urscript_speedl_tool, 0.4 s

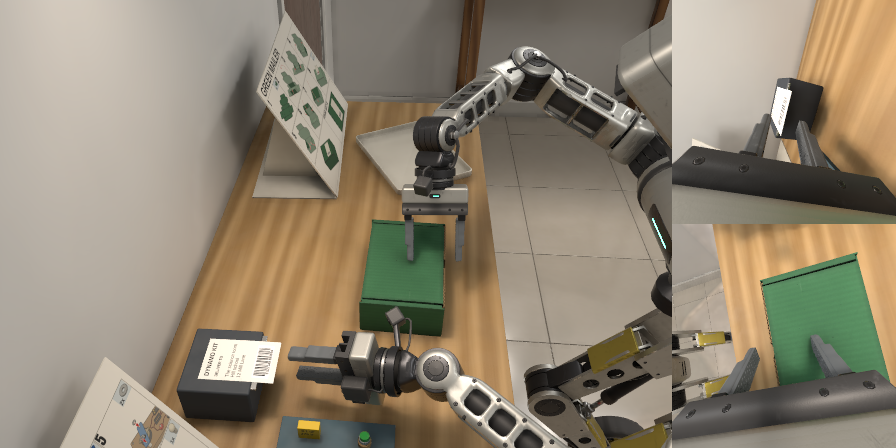R 149 738 790, -1 88 -47, -99 6 12, 73. L -77 741 560, -94 20 27, 21 98 -2, 36. Base. Camera 1688, -2 64 77, 100 3 0

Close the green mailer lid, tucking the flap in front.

speedl(in_tool([-0.028, 0.070, -0.109, -0.26, 0.19, 0.27]), a=5) # right
rq_move(103) # right
speedl(in_tool([0.000, 0.000, 0.000, 0.00, 0.00, 0.00]), a=5) # left
rq_move(172) # left
set_base([0.000, 0.000, 0.000])
